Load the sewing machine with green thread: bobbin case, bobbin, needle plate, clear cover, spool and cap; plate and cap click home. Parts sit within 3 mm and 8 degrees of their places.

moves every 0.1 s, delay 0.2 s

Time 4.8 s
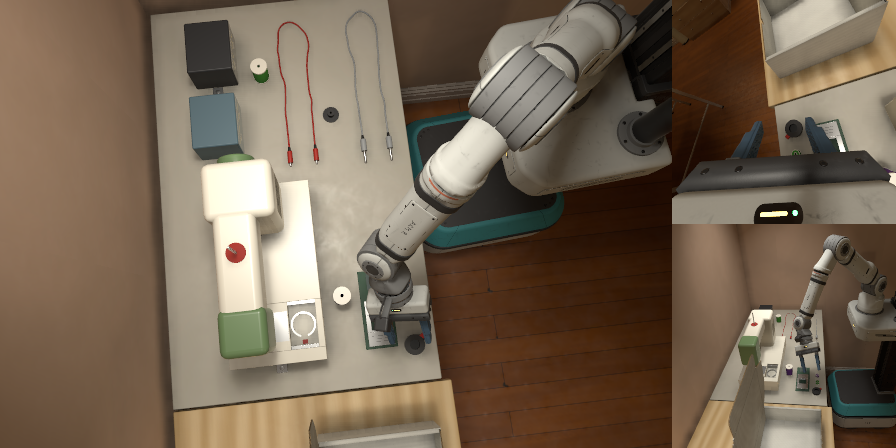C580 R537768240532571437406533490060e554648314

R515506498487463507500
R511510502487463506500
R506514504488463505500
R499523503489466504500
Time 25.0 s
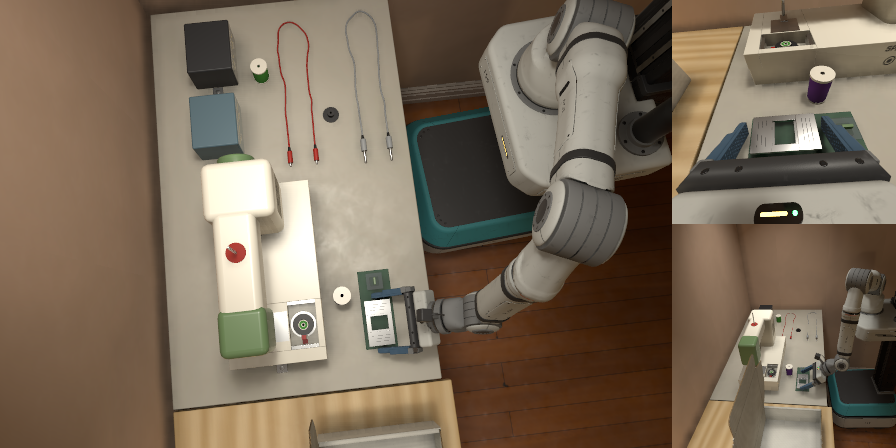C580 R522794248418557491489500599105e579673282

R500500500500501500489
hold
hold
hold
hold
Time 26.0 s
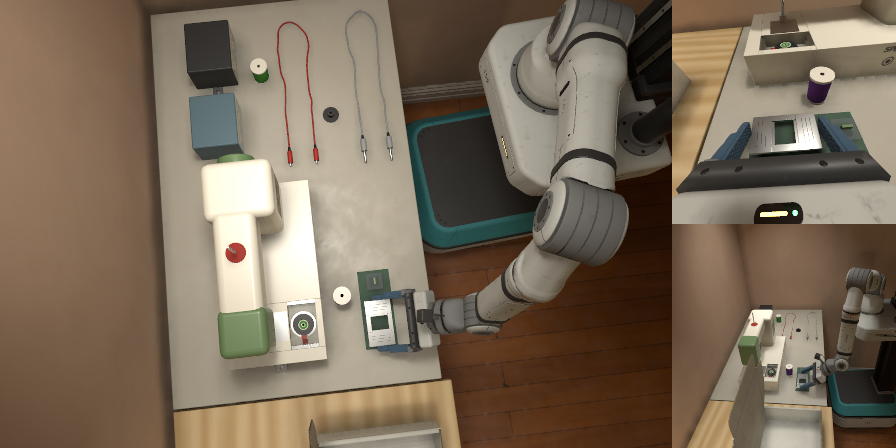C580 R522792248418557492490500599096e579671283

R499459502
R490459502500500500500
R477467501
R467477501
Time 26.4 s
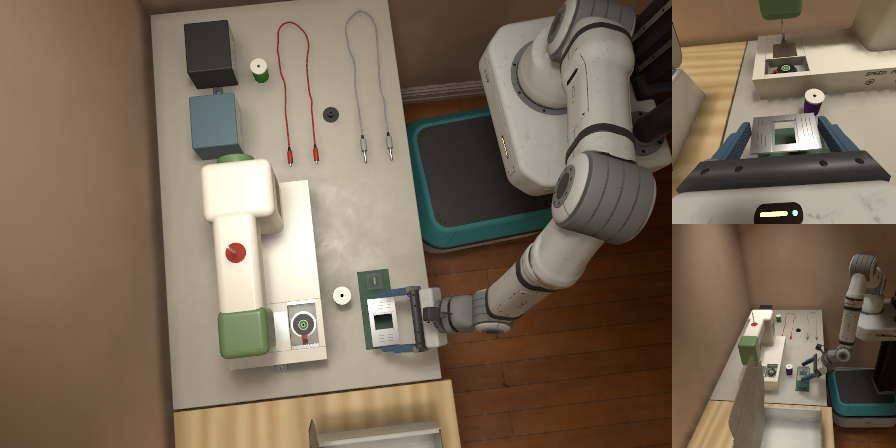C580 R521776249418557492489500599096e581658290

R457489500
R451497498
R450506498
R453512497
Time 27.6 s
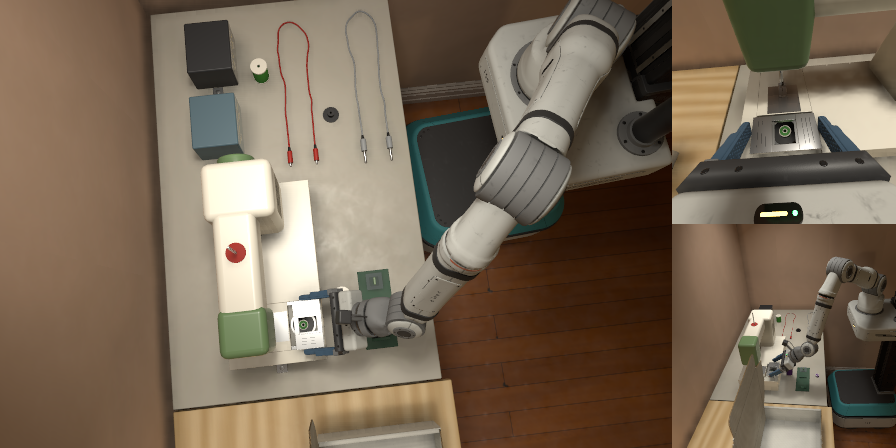C580 R484777248418557492490500599096e559666295

R496501502501501497500
R492503502502501496500
R493504501501500497500
R498504500
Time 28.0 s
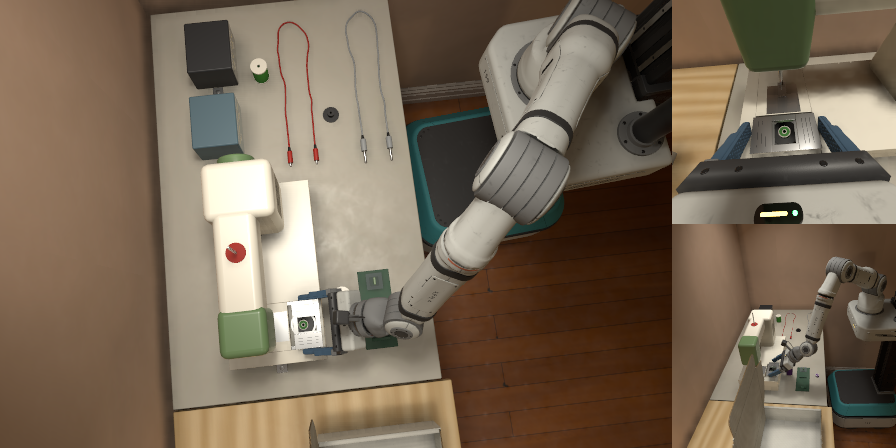C580 R482778248420560493490499600096e558666295

R500503500
R500502500
R499502499
R498502498
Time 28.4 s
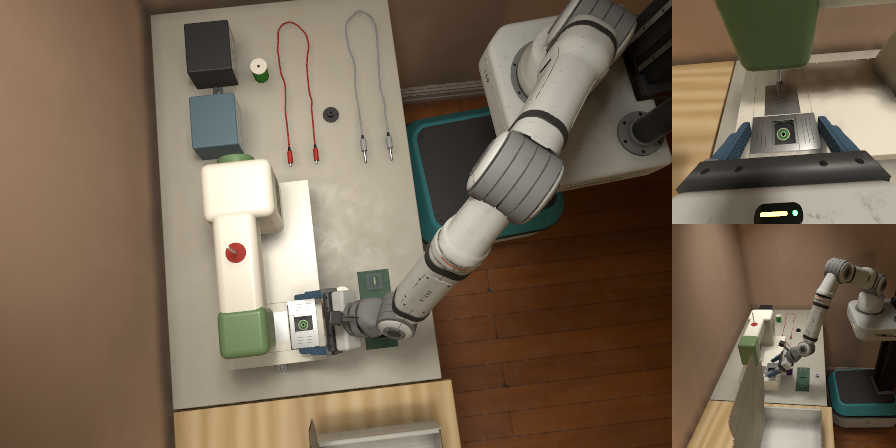C580 R481779248421560493490498599096e557667295

R498502497500500501500
R498502498499500502500
R500502499499500502500
R500502499499500502500
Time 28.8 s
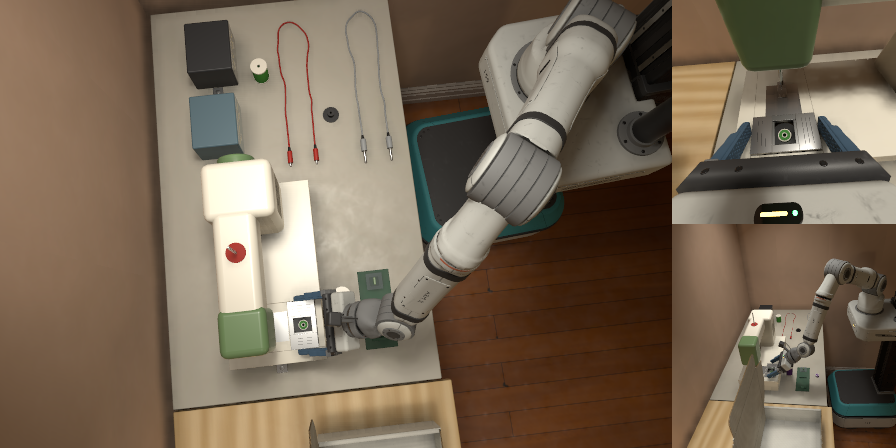C580 R481780248420559492490499600096e557668295

R500502499499500502500
hold
hold
hold
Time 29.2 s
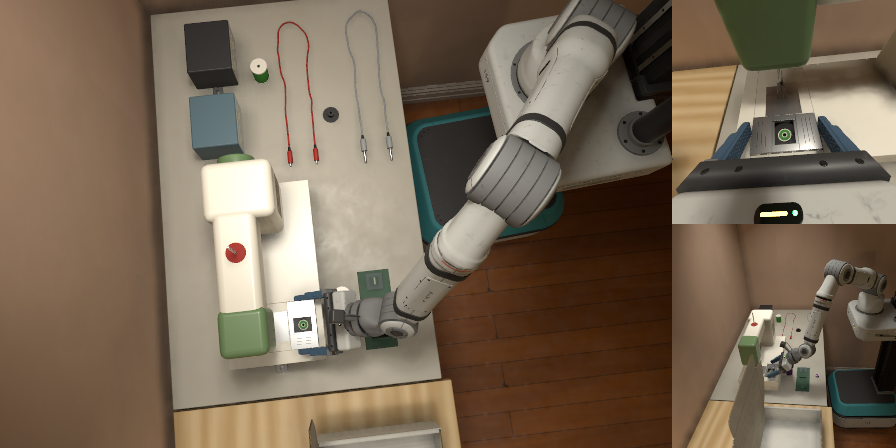C580 R481780248418557492490501600096e557669295

R500501499501500500510
R500501499501500500509
hold
hold
hold
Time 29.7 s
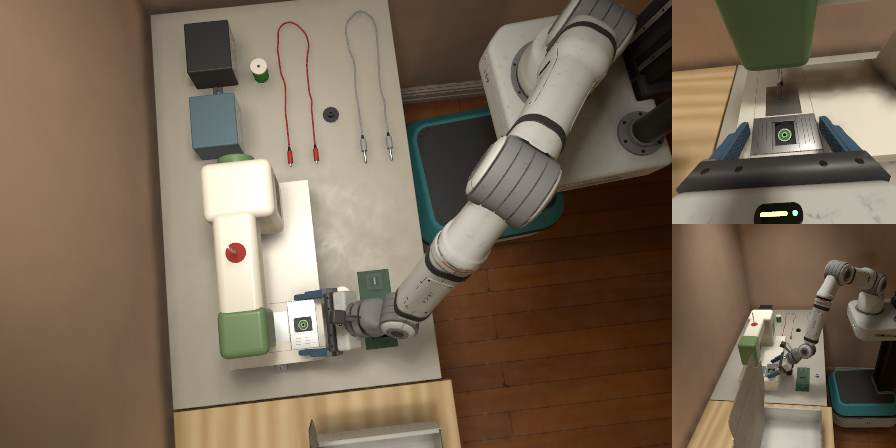C580 R481780248418557492490500600104e557669294

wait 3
R499498500
R499494500501500499465
R500494500
R500496500500500500500
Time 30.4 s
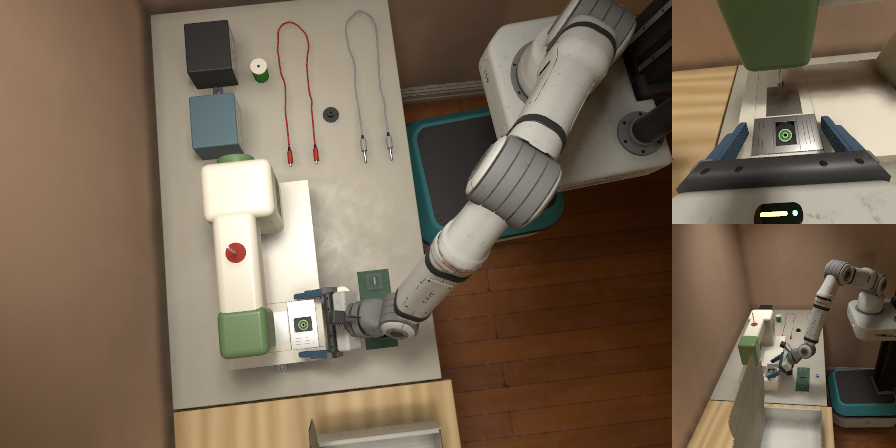C580 R481779247418557492490500600105e557669294

R500499500
hold
hold
hold
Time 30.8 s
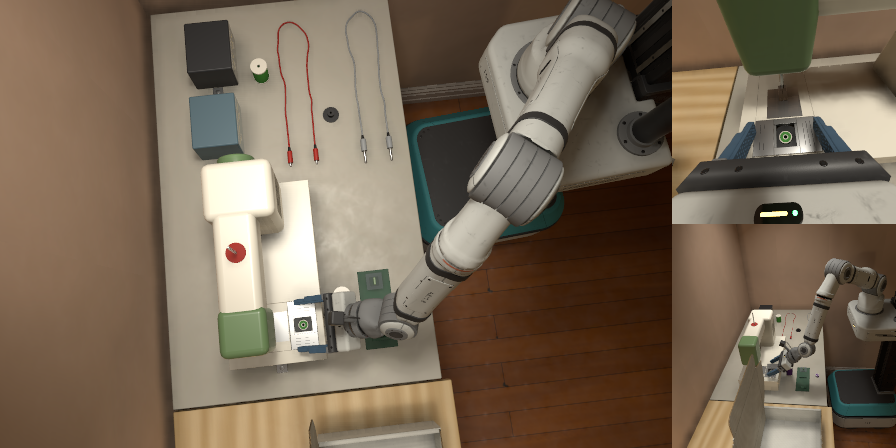C580 R481778247419557492490500600078e557668295

hold
hold
R500502500
R500504500
R501508501
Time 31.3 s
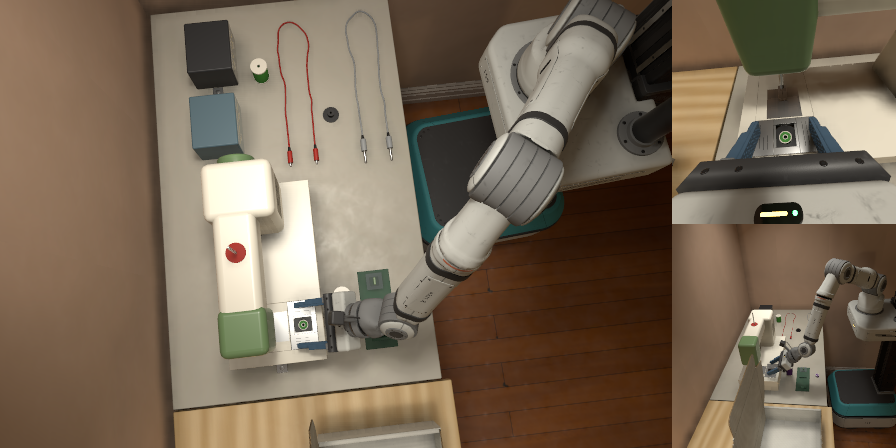C580 R481778247419557492490500600069e557668295

R501511501500500499500
R501514501500500497500
R501518502501500496500
R501520503501500496500
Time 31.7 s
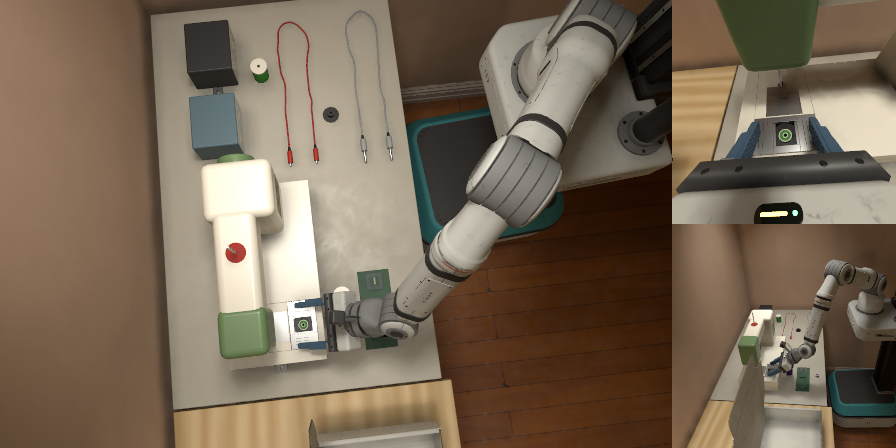C580 R481780247418557492490501600069e557669294

R502522503
R501523503502500495500
hold
hold
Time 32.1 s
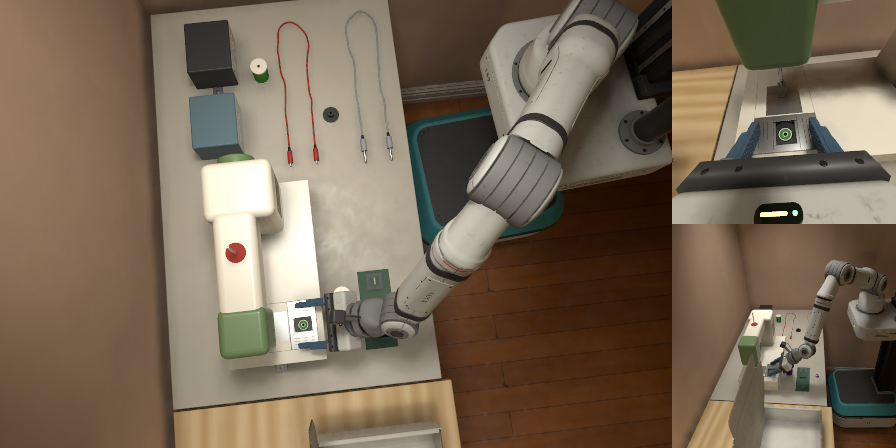C580 R481780247418557492490501600069e557670294

hold
R500517502
R500510502
R499500502
R502489502501500497468
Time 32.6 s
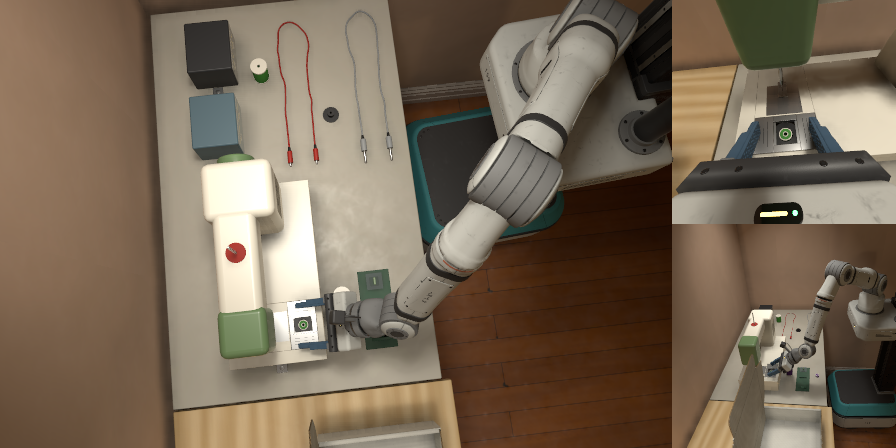C580 R481780247419558492490501600069e557670294

R512481505
R525479510
R536484515500500500500
R543490519500499501500
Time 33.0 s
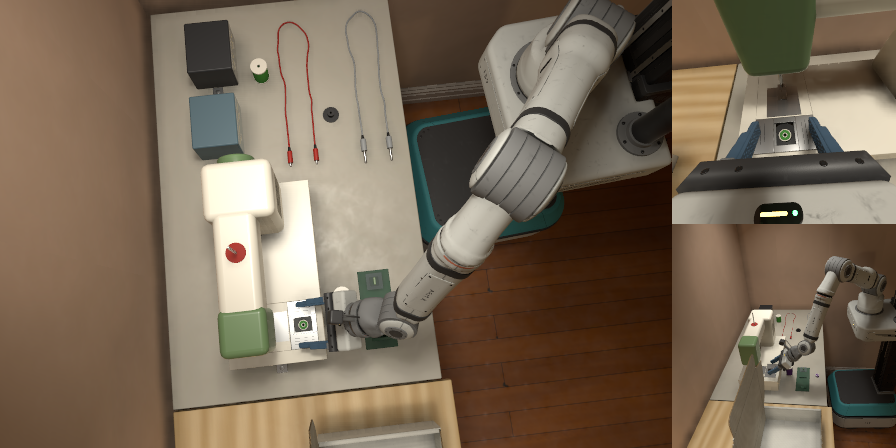C580 R483776248421560492490500600066e559664296

R547496522
R547502524500500501500
R545509525500500502500
R542516526
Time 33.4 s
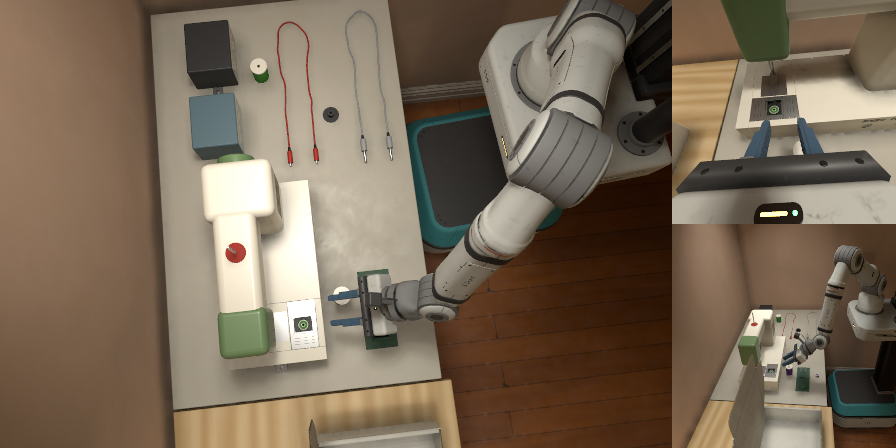C580 R500771256420560491489501599037e568654298

R535523525501500501500
R527528522501500501500
R515528515
R505523509
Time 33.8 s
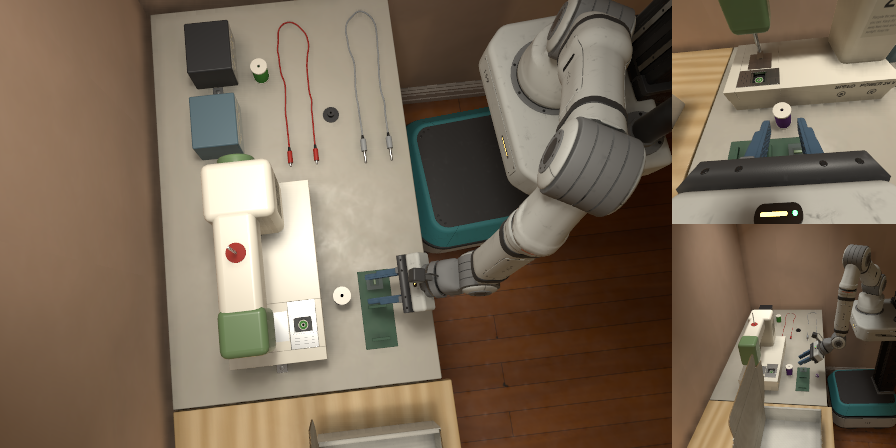C580 R518778267419558491489500599037e575654294

R500515505
R499507502
hold
hold
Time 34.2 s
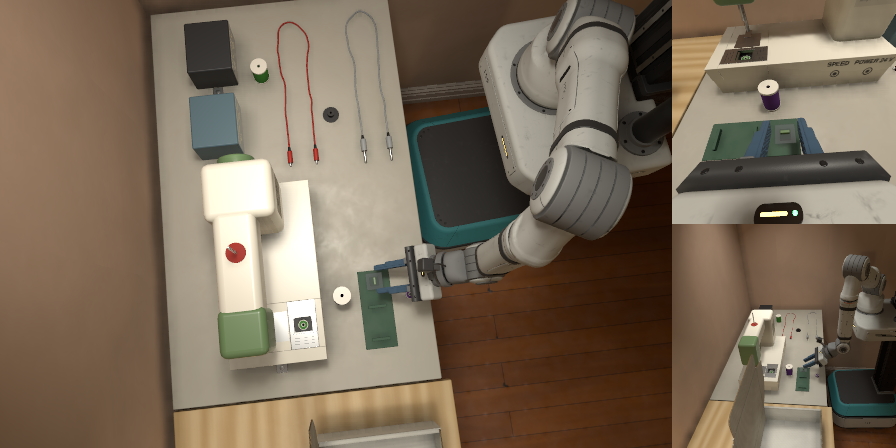C580 R522788271419557491489500599037e575663289

R496505499500500500490
R493510498
R493512498
R496511499
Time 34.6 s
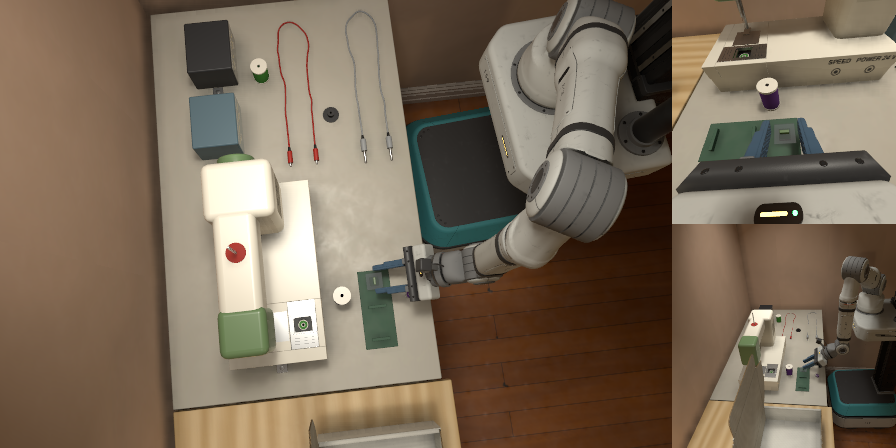C580 R521789271419557491489500599036e574663289

R499508500499500500500
R500506500
hold
hold
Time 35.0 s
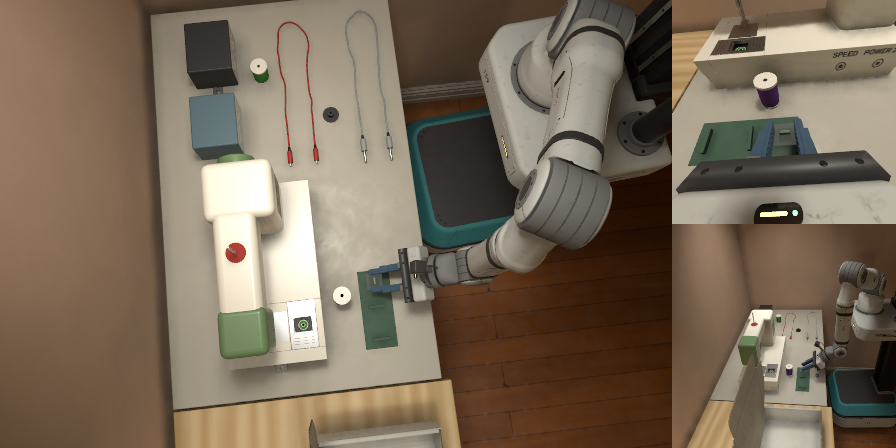C580 R519793271419557491489500599027e572668287

hold
R500500500500500500486
hold
hold
hold
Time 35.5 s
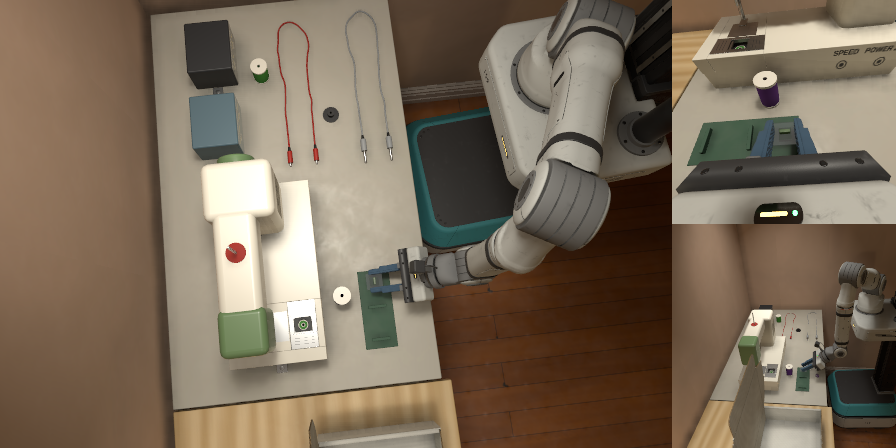C580 R519794271419557491489500599024e572668287

R500500500500500500497
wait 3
R500494500
R501487499
R503475496
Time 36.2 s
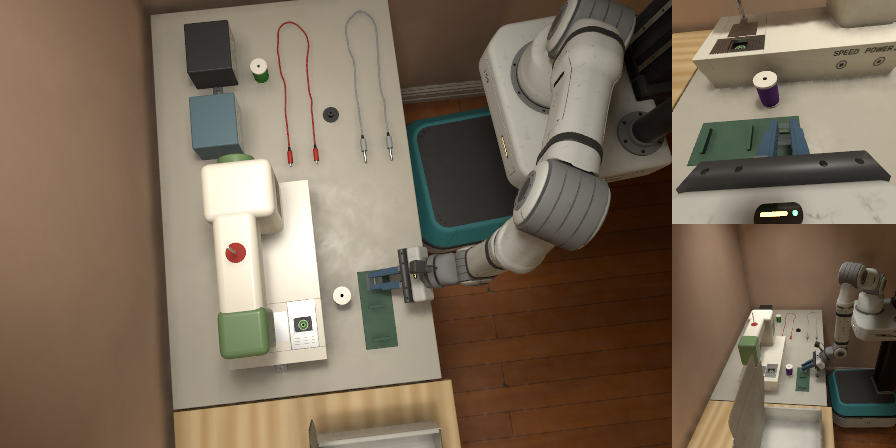C580 R519793271419557491489500599015e572668287

R505467491501500500500
R499464485502500499500
R490467480
R476473476501501499500
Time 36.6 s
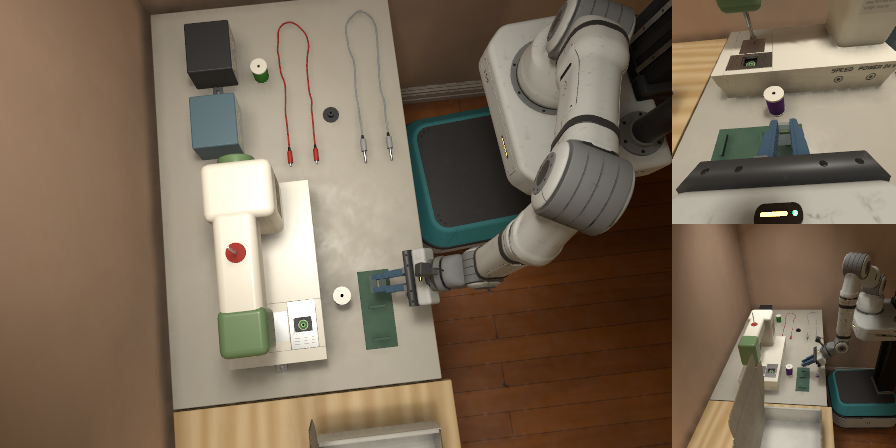C580 R521783268419558491489499599015e575660290

R465479475502501499500
R457487476502500499500
R454494478501500499500
R454501481501500498500
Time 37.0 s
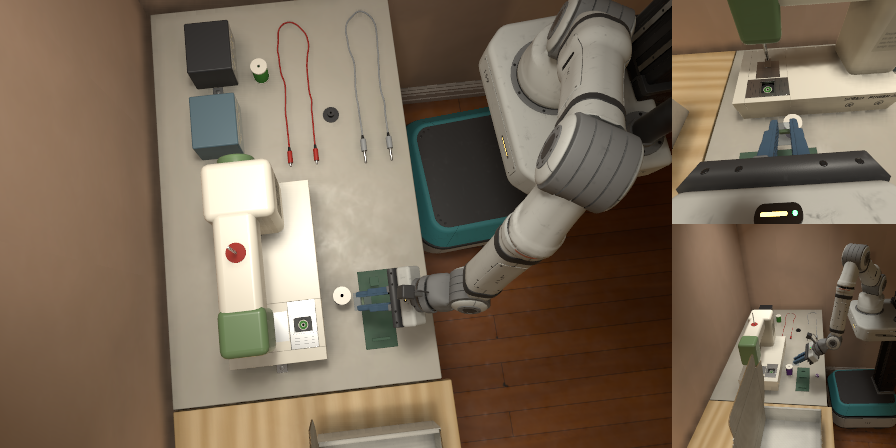C580 R509772258420559494490497599015e574653296

R455505483
R461508487501500499500
R470509490
R481509494
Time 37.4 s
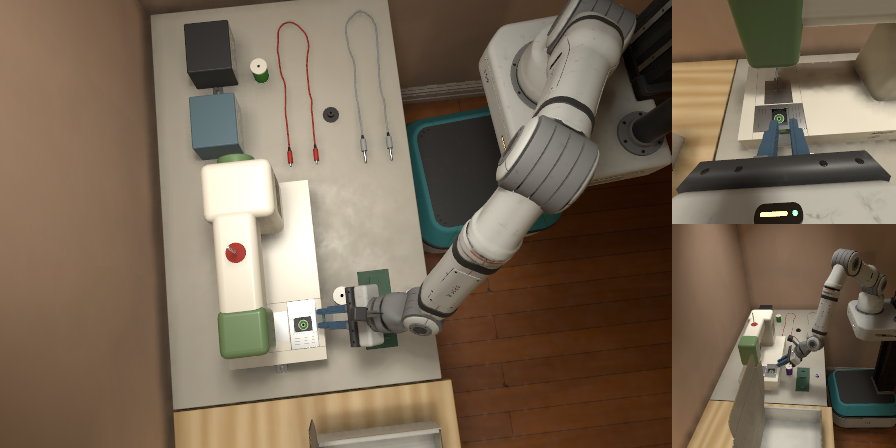C580 R490772250421561495490496599015e564658297

R490508497
R495505499
R498503499
hold
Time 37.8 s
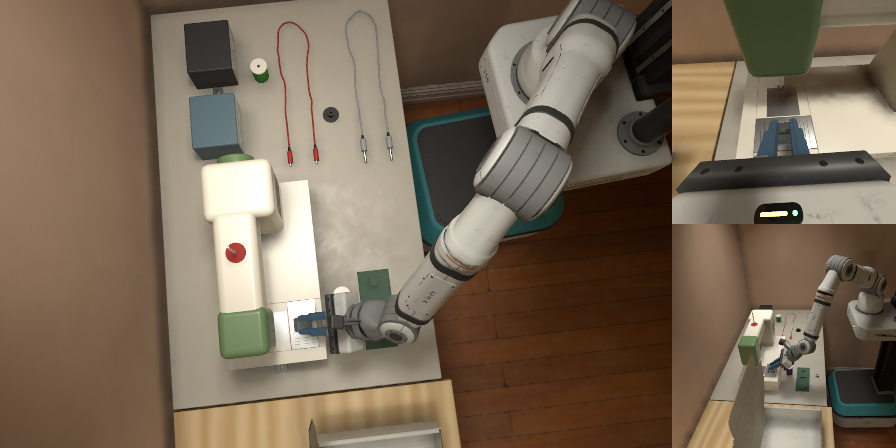C580 R482776248421561495490495599015e559665296

hold
hold
R499502501500499500500
R498504502500498500500
R499505501
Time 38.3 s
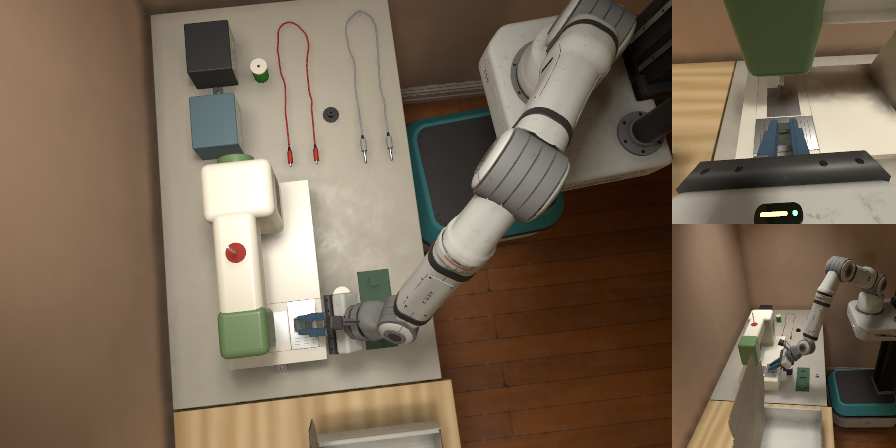C580 R482776247421561495490495599015e558665296

R500505500
R500504499
hold
R499501499
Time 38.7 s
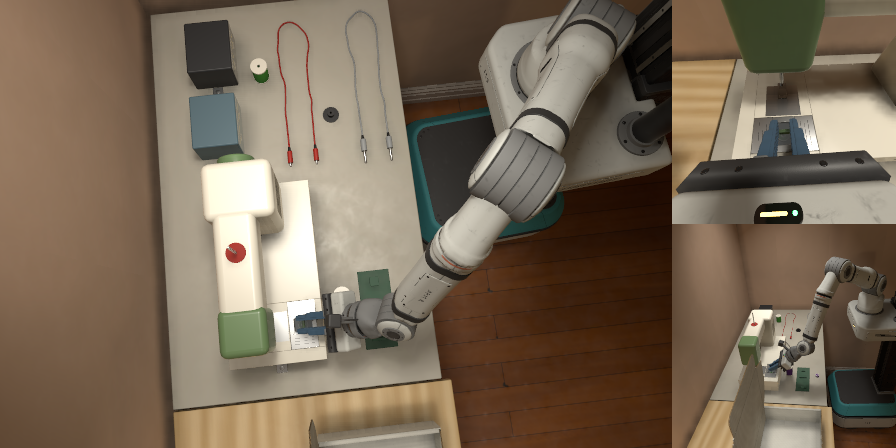C580 R481778248421561494488495599015e557667296

R498501498
R498501498
R499501497
hold
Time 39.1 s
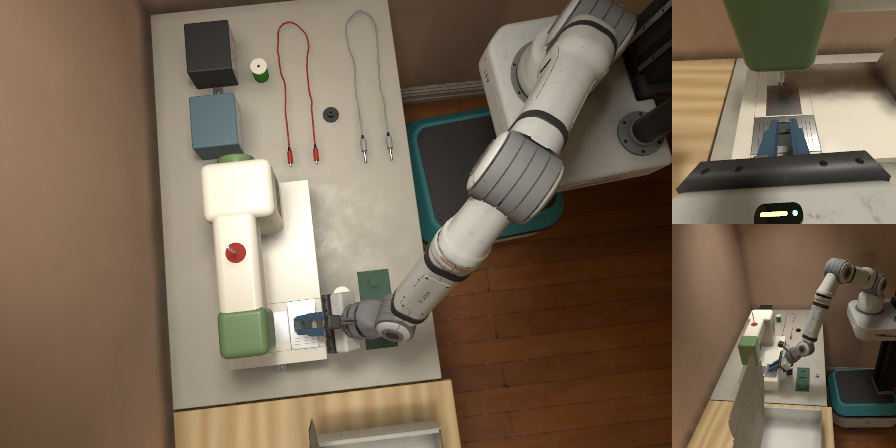C580 R481779247421561494488495599015e557667295

R499501497500499500500
hold
hold
R499501498500499500511
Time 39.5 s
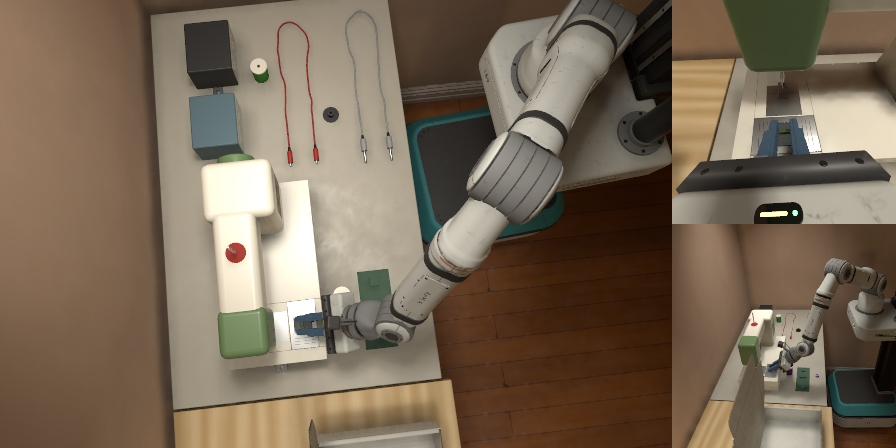C580 R481779247421561494489495599015e557668295

hold
hold
hold
hold
hold
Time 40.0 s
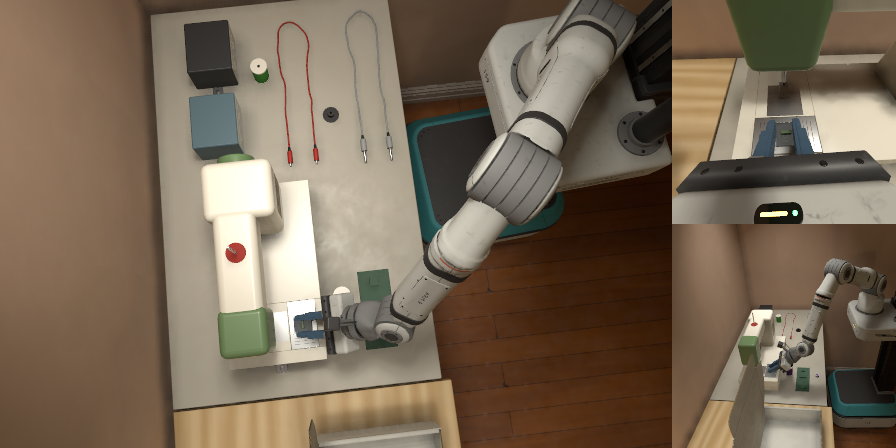C580 R481780247421561494488494599026e557668295

hold
hold
R505495500
R511490502500500500530
R518484510
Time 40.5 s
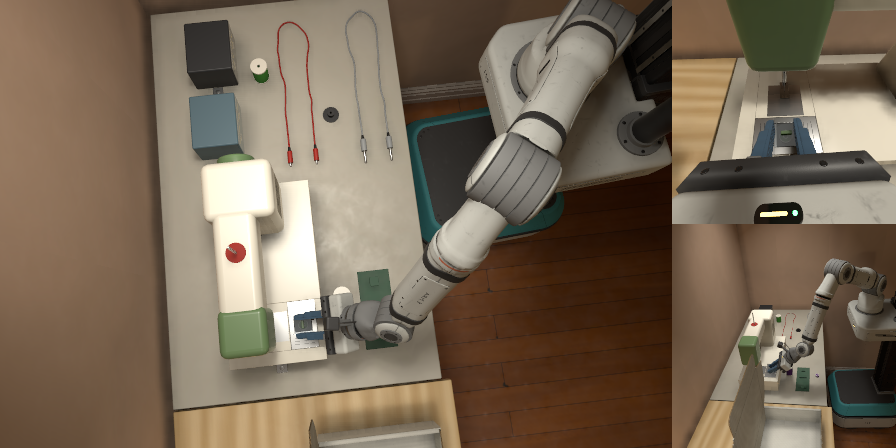C580 R481779247421561493488495599026e557667295

R522480520
R520478533
R516479544
R510482552
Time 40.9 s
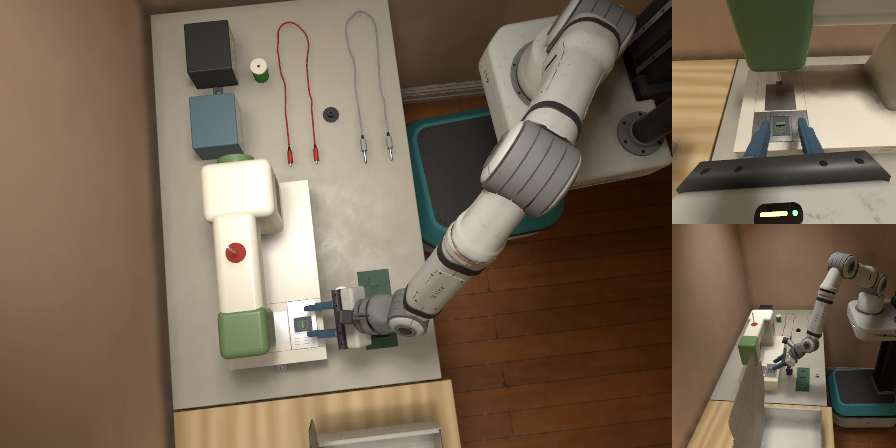C580 R488772253421561493487495599048e562656300

R506485555
R503489555
R500491555500501500500
R497494556500502500500
